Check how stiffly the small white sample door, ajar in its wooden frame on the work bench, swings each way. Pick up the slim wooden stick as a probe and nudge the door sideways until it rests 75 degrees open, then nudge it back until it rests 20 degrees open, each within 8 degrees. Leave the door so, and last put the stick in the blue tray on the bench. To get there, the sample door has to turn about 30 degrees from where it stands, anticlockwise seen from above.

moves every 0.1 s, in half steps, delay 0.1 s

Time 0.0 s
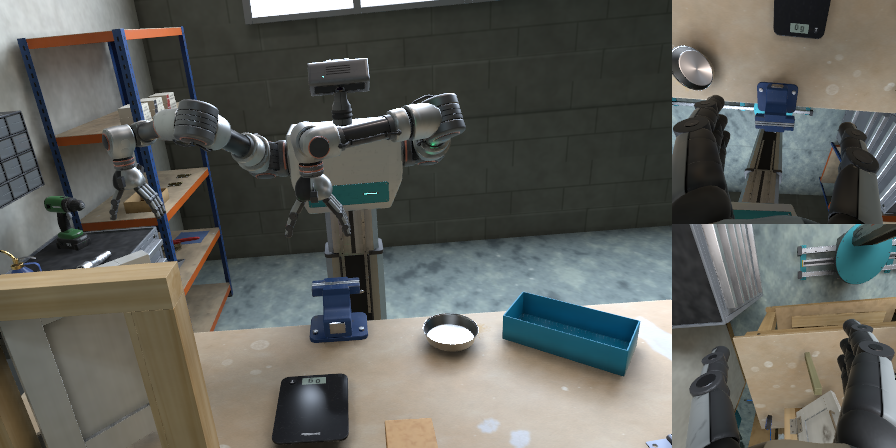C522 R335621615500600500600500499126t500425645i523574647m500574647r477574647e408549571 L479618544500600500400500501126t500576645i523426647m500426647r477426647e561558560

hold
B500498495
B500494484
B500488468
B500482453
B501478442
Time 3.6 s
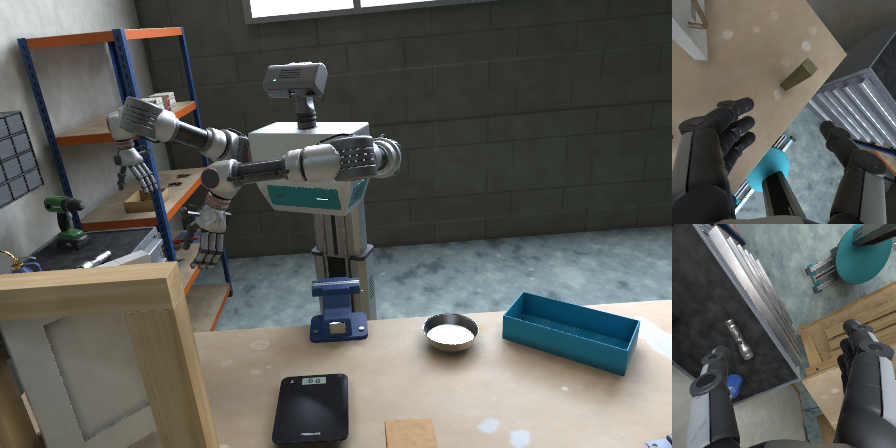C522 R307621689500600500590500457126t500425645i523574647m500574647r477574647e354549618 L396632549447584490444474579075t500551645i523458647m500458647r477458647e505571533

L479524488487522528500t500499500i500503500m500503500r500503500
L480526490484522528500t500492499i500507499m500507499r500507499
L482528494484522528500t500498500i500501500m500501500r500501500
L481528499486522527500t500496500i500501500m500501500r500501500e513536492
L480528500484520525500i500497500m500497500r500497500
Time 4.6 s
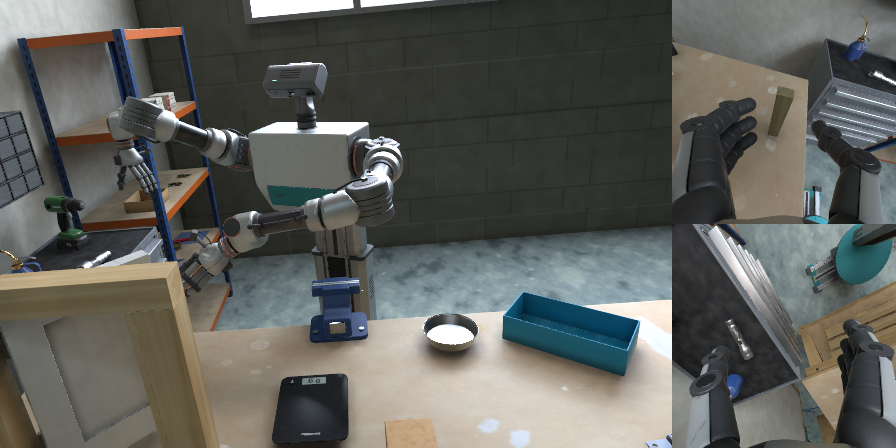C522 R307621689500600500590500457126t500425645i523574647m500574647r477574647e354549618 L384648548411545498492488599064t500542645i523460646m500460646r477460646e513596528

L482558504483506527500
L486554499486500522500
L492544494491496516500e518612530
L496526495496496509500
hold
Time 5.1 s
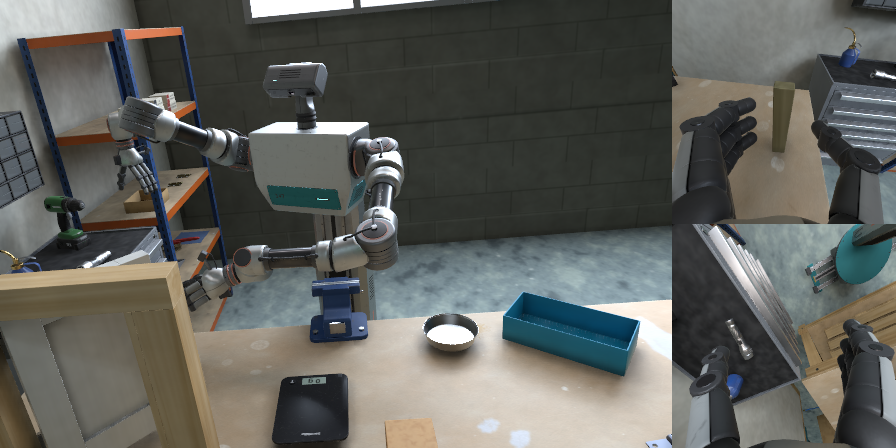C522 R307621689500600500590500457126t500425645i523574647m500574647r477574647e354549618 L380660549404527496496500600064t500542645i523460646m500460646r477460646e516626532

hold
hold
L486504499t500497500i500503500m500503500r500503500e488510506
L468510499t500495500i500505500m500505500r500505500e472516512
L451514499e454516516
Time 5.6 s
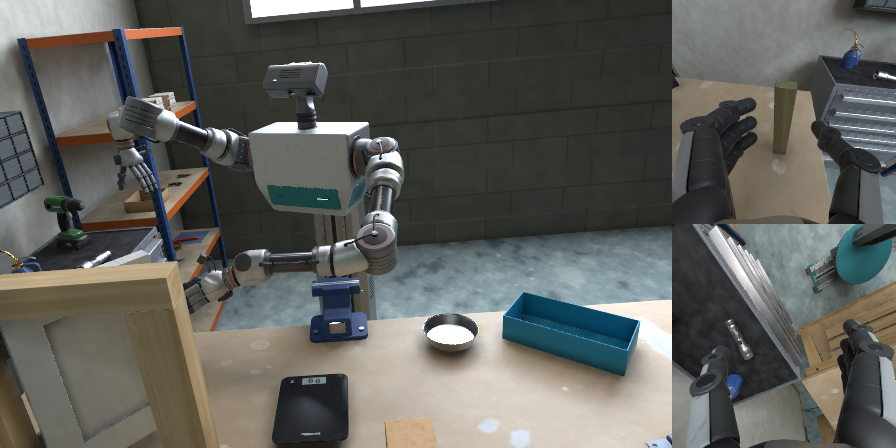C522 R307621689500600500590500457126t500425645i523574647m500574647r477574647e354549618 L377661548403526496496500600062t500541645i523461646m500461646r477461646e515631534

L441514499t500495500i500505500m500505500r500505500e443510518
L443514501t500495500i500505500m500505500r500505500e444502516
L454512499t500495500i500505500m500505500r500505500e452494512
L464508499t500495500i500505500m500505500r500505500e463494510
L474506498t500495500i500505500m500505500r500505500e471496509
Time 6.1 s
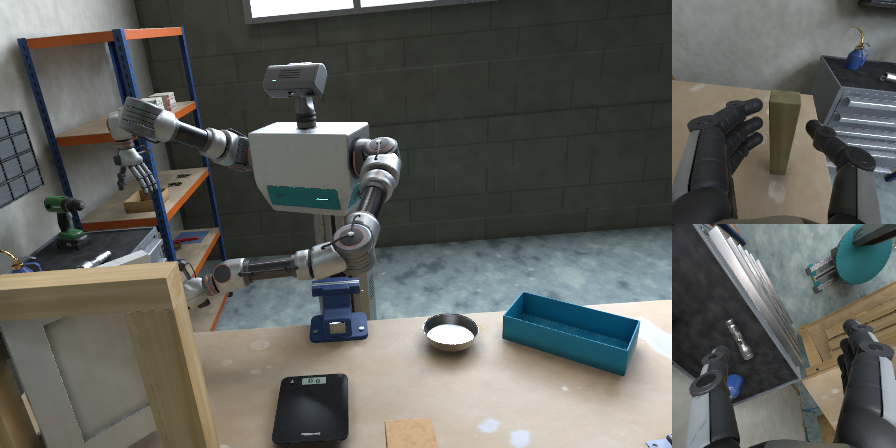C522 R307621689500600500590500457126t500425645i523574647m500574647r477574647e354549618 L363665548403526496496500600049t500534645i523468647m500468647r477468647e501632538

L486504499t500494500i500505500m500505500r500505500e485500507
Lt500494500i500505500m500505500r500505500e496502502
Lt500494500i500505500m500505500r500505500
Lt500494500i500505500m500505500r500505500
Lt500494500i500505500m500505500r500505500
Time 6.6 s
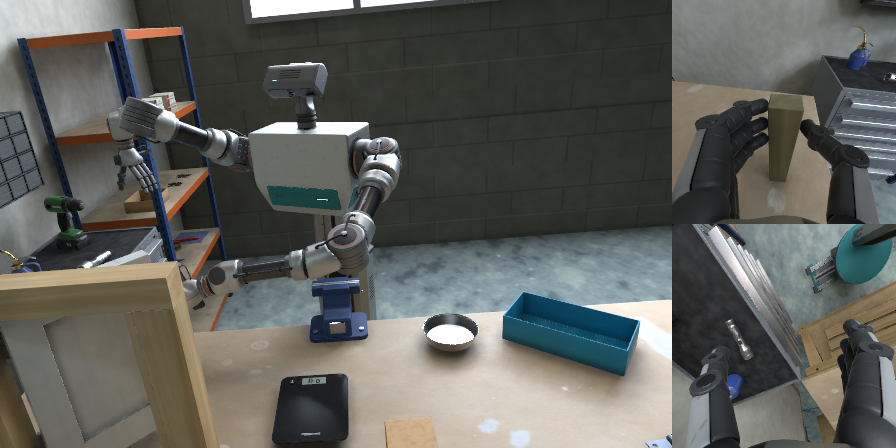C522 R307621689500600500590500457126t500425645i523574647m500574647r477574647e354549618 L361666548404526496496500600035t500527645i523475647m500475647r477475647e497631539

Lt500499500i500505500m500505500r500501500
Lt500494498i500502499m500502499r500502499
Lt500485495i500506498m500506498r500506498
Lt500476491i500509497m500510497r500511497
Lt500475489i500512496m500512496r500512496
L501498498t500476490m500513496r500513496
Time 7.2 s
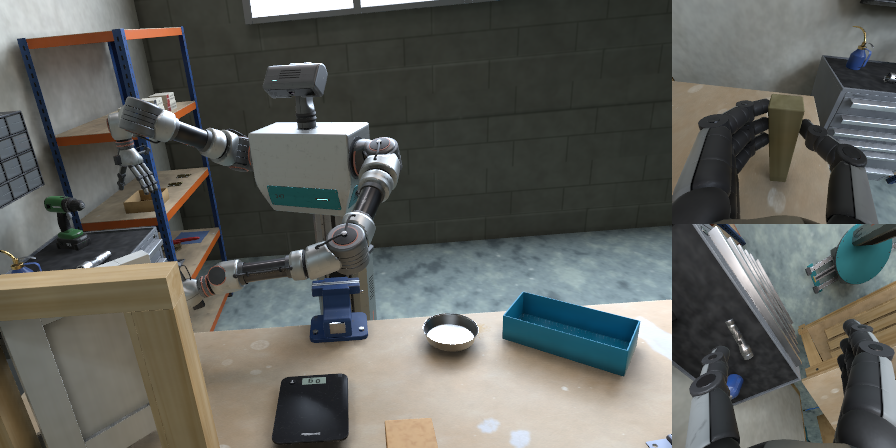C522 R307621689500600500590500457126t500425645i523574647m500574647r477574647e354549618 L361666548404526496496500600030t500524645i523477646m500477647r477477646e498631539

L506482492i500513496
L513462485t500477491
L524440473500498500500
L534426460500496500500
L542422452500494500500
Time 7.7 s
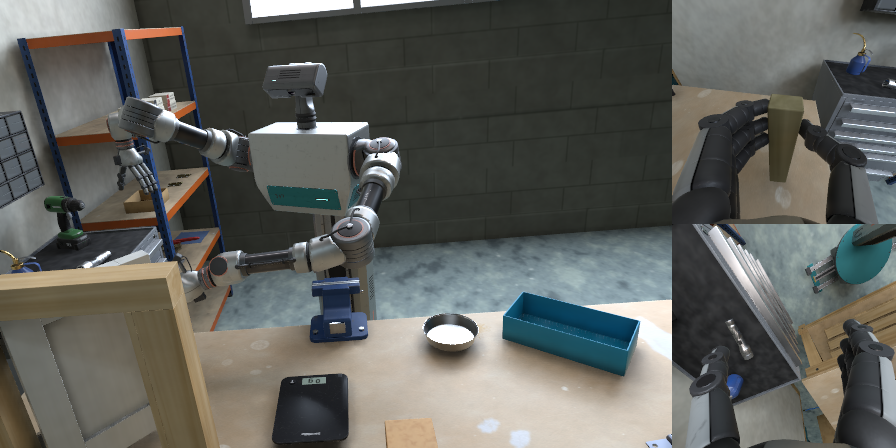C522 R307621689500600500590500457126t500425645i523574647m500574647r477574647e354549618 L365656543404526494494500600029t500524645i523477646m500477646r477477646e501626536

L550424448500494500500
L553428444500492500500
L554430443500490500500
L555434441500488500500
L556436439500486500500
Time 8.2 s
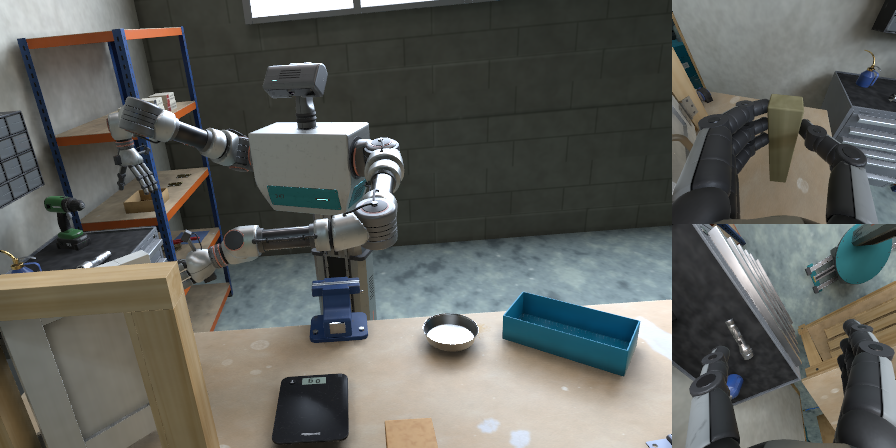C522 R307621689500600500590500457126t500425645i523574647m500574647r477574647e354549618 L379635528404526486486500599029t500524645i523477646m500477646r477477646e516611528

L556438437500486500500
L556438437500486500500e552450493
L554438435500484500500
L551438436500484500500
L550438435500484500500
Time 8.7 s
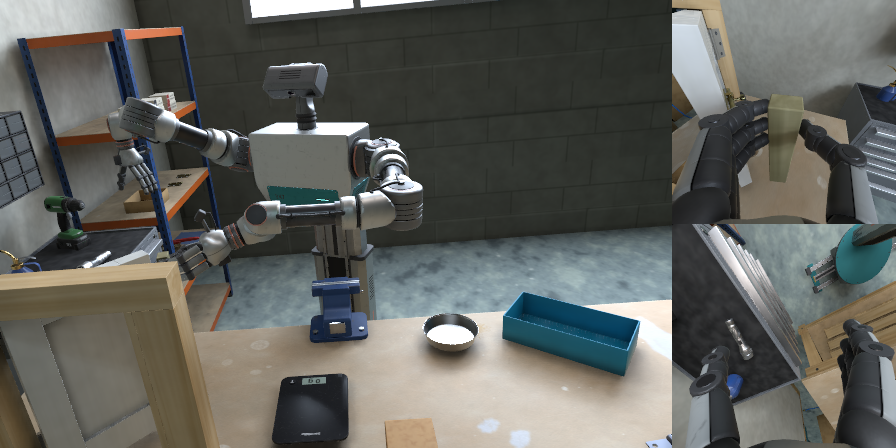C522 R307621689500600500590500457126t500425645i523574647m500574647r477574647e354550619 L395618510407526473472500596029t500524645i523477646m500477646r477477646e531600526

L546436432500482500500
L540434431500480500500
L535430431499478502500
L526426433500478500500e503462502
L515422435500478500500e490454503
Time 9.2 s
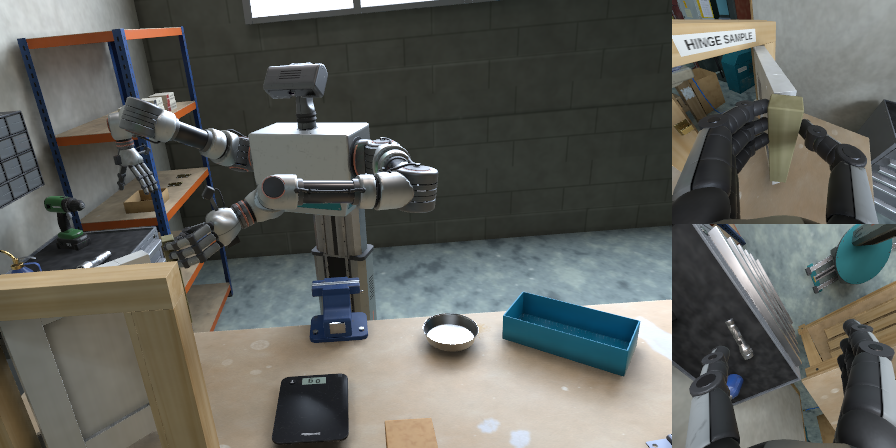C522 R307621689500600500590500457126t500425645i523574647m500574647r477574647e354549618 L407600491414526456455500589029t500524645i523477646m500477646r477477646e539590527

L497418439500478500500e470452503
L481416447500478500500
L466416455498478499500
L456426466498482499500
L460444481500486500500
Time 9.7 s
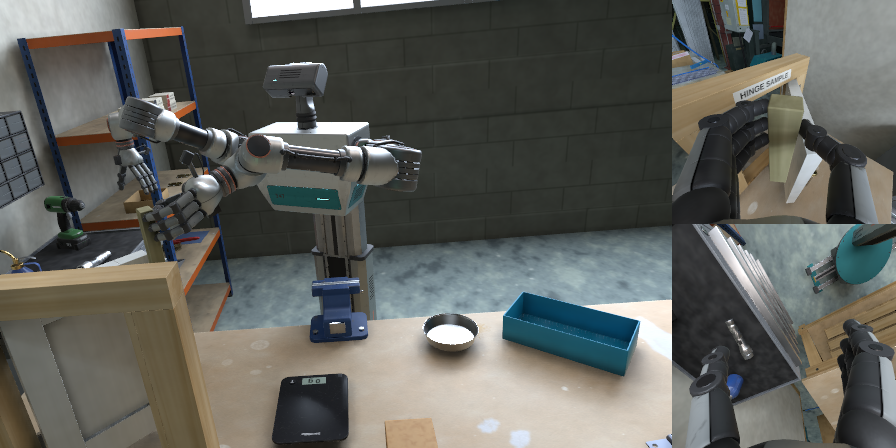C522 R307621689500600500590500457126t500425645i523574647m500574647r477574647e354549618 L403578476424526441438500579029t500524645i523477646m500477646r477477646e530578528

L470462491499490502500
L484480495
hold
hold
hold
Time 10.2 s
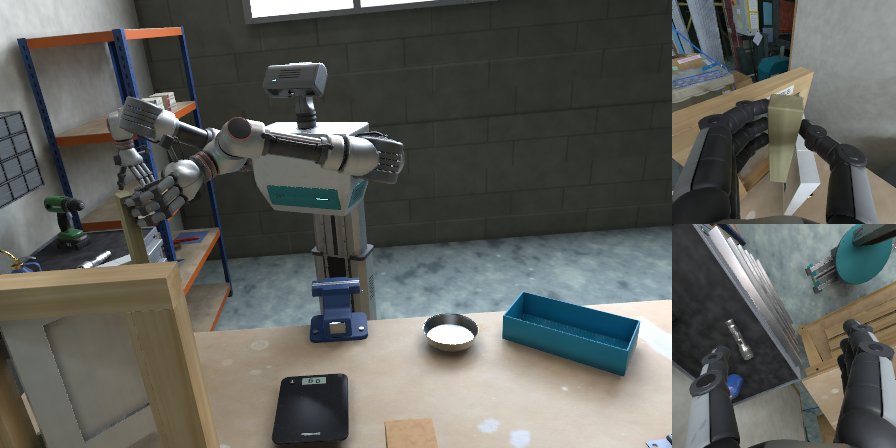C522 R307621689500600500590500457126t500425645i523574647m500574647r477574647e354549618 L398571474427526436434500575029t500524645i523477646m500477646r477477646e519573530

L492502511
L485502521
L480500528
L481500530
L477500535500502500500
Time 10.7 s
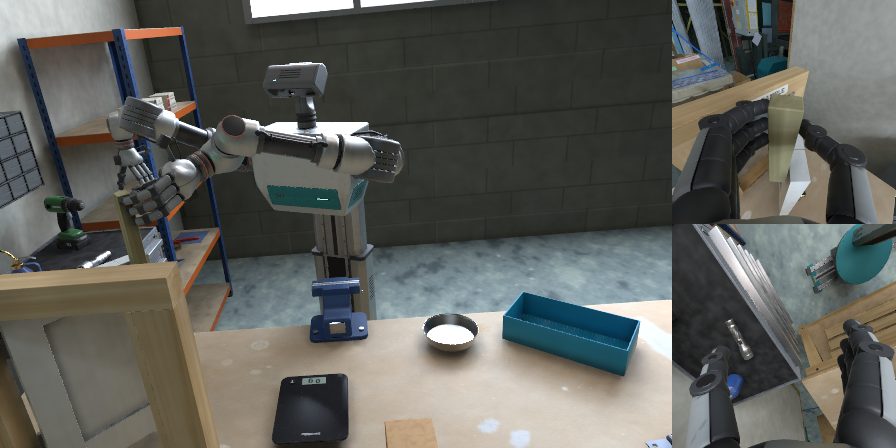C522 R307621689500600500590500457126t500425645i523574647m500574647r477574647e354549618 L395571478427526436434500575029t500524645i523477646m500477646r477476646e518572530

L473500537
L471498541
L469498539500502500500
L470500535
L471500531500502500500
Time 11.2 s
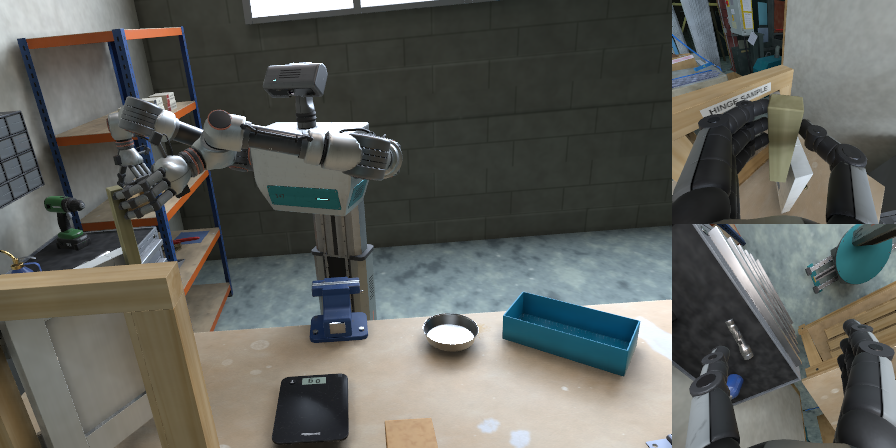C522 R307621689500600500590500457126t500425645i523574647m500574647r477574647e354549618 L387571488426526438435500576029t500524645i523477646m500477646r477476646e512570531

L471500526
L474500523
L475498521
L476498520500502500500
L479500519
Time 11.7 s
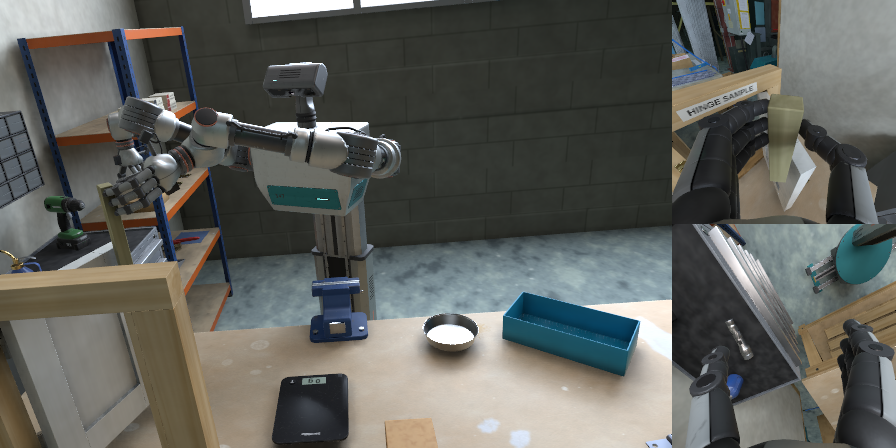C522 R307621689500600500590500457126t500425645i523574647m500574647r477574647e354549618 L379571495426526438436500577029t500524645i523477646m500477646r477476646e505569533

L481500516t500478492m500514496r500514496
L485500511
L486500509
L487500508
L490500507
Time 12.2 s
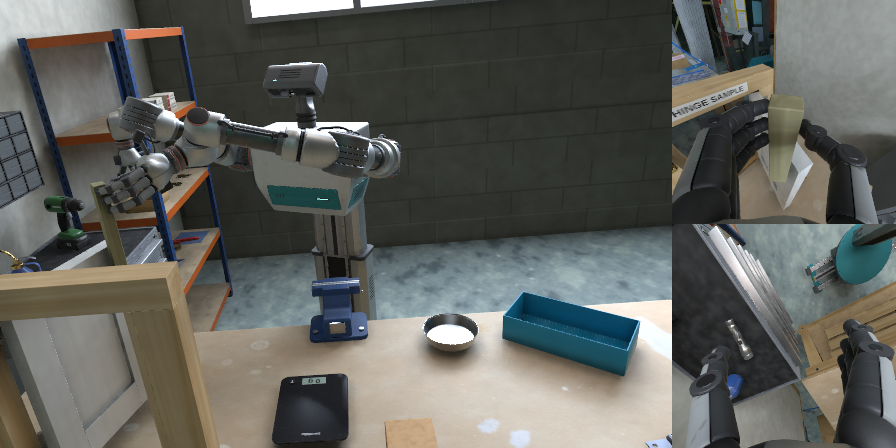C522 R307621689500600500590500457126t500425645i523574647m500574647r477574647e354549618 L374571498425526439437500577029t500524645i523477646m500477646r477477646e501569535

L495500504500502500500
hold
hold
hold
L513500517e513488499
